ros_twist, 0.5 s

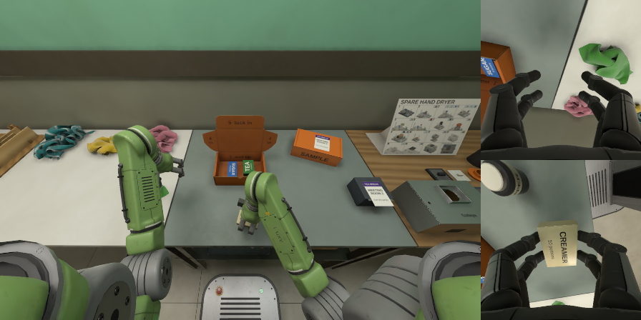R 339 -31 75, 3 10 -99, -95 30 0, 50, tips 18 -36 146, 18 30 146, -18 32 146, -18 -33 146. L 488 280 174, 33 7 -94, -20 98 0, 63, tips 19 39 147, 18 -40 147, -18 -39 146, -18 39 146. Base. Head 0 50. Camera 108 0 699, 65 0 -76, 0 -100 0

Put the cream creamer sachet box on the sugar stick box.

right_twist: {linear: {x: 0.232, y: 0.061, z: 0.091}, angular: {x: 0.02, y: -0.02, z: -1.05}}
right_gripper: {position: 0.035}
right_thumb: {thumb_x: 0.000, thumb_y: 0.000, thumb_z: 0.000}
right_index: {index_x: 0.000, index_y: 0.000, index_z: 0.000}
right_middle: {middle_x: 0.000, middle_y: 0.000, middle_z: 0.000}
right_ring: {ring_x: 0.000, ring_y: 0.000, ring_z: 0.000}
left_twist: {linear: {x: 0.000, y: 0.000, z: 0.000}, angular: {x: 0.00, y: 0.00, z: 0.00}}
left_gripper: {position: 0.063}
left_thumb: {thumb_x: 0.000, thumb_y: 0.000, thumb_z: 0.000}
left_index: {index_x: 0.000, index_y: 0.000, index_z: 0.000}
left_middle: {middle_x: 0.000, middle_y: 0.000, middle_z: 0.000}
left_ring: {ring_x: 0.000, ring_y: 0.000, ring_z: 0.000}
cmd_vel: {linear: {x: 0.000, y: 0.000}, angular: {z: 0.000}}
head: {pan: 0.00, tilt: 0.00}
